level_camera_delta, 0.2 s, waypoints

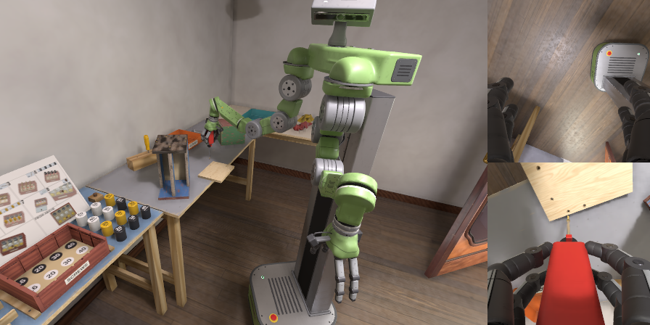R -187 630 1471, -19 97 15, -63 0 -78, 34, tips 19 -24 145, 18 26 145, -18 25 145, -18 -25 145. L 263 554 453, 0 100 0, -17 0 99, 126, tips 18 74 147, 18 -74 147, -18 -74 147, -18 74 147. Base. Camera 1620, 2 47 88, 100 -5 0

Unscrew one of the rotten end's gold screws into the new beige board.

R499502499500500500485t500537480i500448466m500447465r500552466 L500500500500500500500 B500500500
